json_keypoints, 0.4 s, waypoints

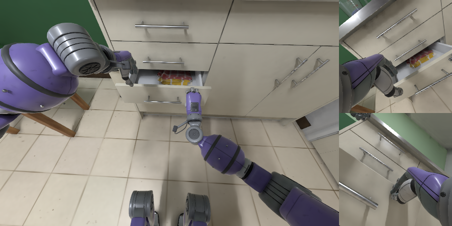R 635 -73 561, 89 0 -45, 45 1 89, 0, tips 14 40 123, 22 49 124, 4 49 125, -12 51 122. L 588 166 692, 17 -5 -98, -99 1 -17, 43, tips 15 -17 125, 21 -76 125, 4 -76 126, -12 -77 122. Base. Head 3 57. Camera 241 3 987, 54 3 -84, 5 -100 0
{"right": {"points": [527.6, -73.6, 614.6, 630.5, -73.2, 552.1, 639.4, -73.0, 570.0], "thumb": [13.8, 40.1, 123.2], "index": [21.9, 49.0, 124.5], "middle": [4.4, 49.2, 124.9], "ring": [-12.3, 50.7, 121.9]}, "left": {"points": [567.0, 171.3, 810.5, 556.3, 166.0, 687.0, 618.8, 165.5, 697.9], "thumb": [14.7, -17.4, 124.5], "index": [20.9, -75.9, 125.5], "middle": [4.1, -75.8, 125.6], "ring": [-12.3, -76.7, 122.0]}, "base": [0.0, 0.0, 0.000], "head": [0.051, 1.001]}

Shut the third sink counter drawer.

{"right": {"points": [576.2, -74.0, 614.4, 679.4, -73.7, 552.3, 688.2, -73.5, 570.2], "thumb": [14.7, 43.2, 122.5], "index": [21.4, 50.3, 125.7]}, "left": {"points": [567.2, 171.4, 810.3, 556.3, 166.1, 686.8, 619.1, 165.6, 697.7], "thumb": [14.5, -17.4, 124.6], "index": [20.8, -75.7, 126.0], "middle": [4.1, -76.5, 125.7], "ring": [-12.3, -76.6, 122.0]}}
